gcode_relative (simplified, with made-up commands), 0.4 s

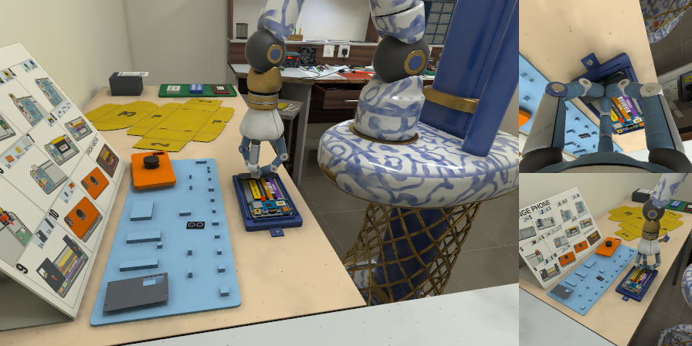R 375 -4 29, 0 1 -100, -37 93 1, 4, tips 0 -11 133, 7 4 133, -9 5 133. Base. Camera 616 563 360, -35 -81 -47, -93 37 5

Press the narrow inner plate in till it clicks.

G91 G1 X3.2 Y0.1 Z-0.1 A0.0 B0.0 C0.0 S0.0
M100 (thumb) 0.0 5.0 -1.8
M100 (index) -5.0 -2.4 -2.6
M100 (middle) 4.4 -3.6 -2.6
